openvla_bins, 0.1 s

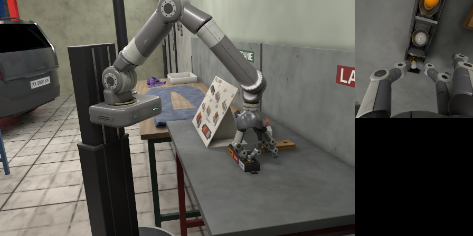R 275 139 1184, 2 96 26, 95 -10 31, 11, tips 0 -18 175, 30 101 174, 0 16 177, -30 96 176. Base. Camera 533, -6 -96 -28

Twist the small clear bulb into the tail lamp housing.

128 128 128 129 144 132 0 128 128 128 128 129 128 128 128 128 128 128 128 128 128 128
